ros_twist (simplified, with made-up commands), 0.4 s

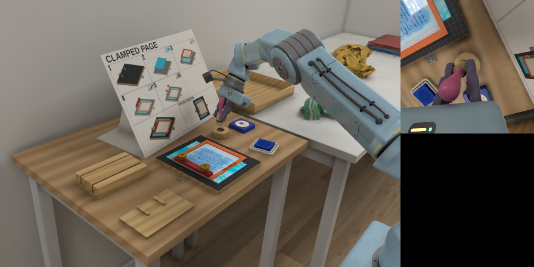R 703 -215 875, 12 49 -87, 97 -24 0, 19. Camera 44 682 1383, 56 -69 -46, -76 -65 5

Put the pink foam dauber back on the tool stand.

twist: {linear: {x: 0.003, y: -0.012, z: -0.023}, angular: {x: 0.02, y: 0.00, z: -0.04}}
gripper: {position: 0.000}
